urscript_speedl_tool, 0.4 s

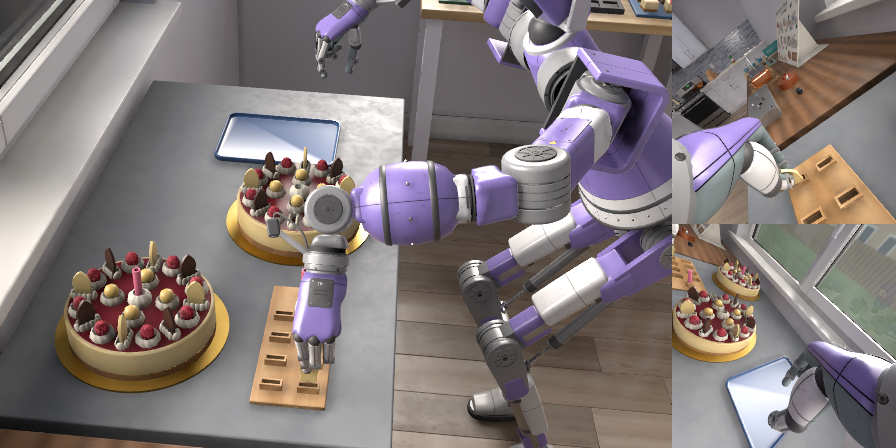R 33 784 1599, 0 100 0, -90 0 -44, 25, tips 15 19 125, 15 75 126, 6 43 74, -10 40 66. L -3 892 880, 0 100 0, 9 0 100, 0, tips 15 -36 124, 17 -53 126, 7 -43 69, -10 -41 62. Base. Camera 1756, 2 59 81, 100 -4 0

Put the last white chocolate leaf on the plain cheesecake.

speedl(in_tool([0.000, 0.000, 0.000, 0.00, 0.00, 0.00]), a=5) # right
rq_move(190) # right
set_thumb([0.000, 0.000, 0.000]) # right
set_index([0.000, 0.000, 0.000]) # right
set_middle([0.000, 0.000, 0.000]) # right
set_ring([0.000, 0.000, 0.000]) # right
speedl(in_tool([0.026, 0.129, -0.097, -0.01, 0.00, 0.61]), a=5) # left
rq_move(255) # left
set_thumb([0.000, 0.000, 0.000]) # left
set_index([0.000, 0.000, 0.000]) # left
set_middle([0.000, 0.000, 0.000]) # left
set_ring([0.000, 0.000, 0.000]) # left
set_base([0.000, 0.000, 0.000])
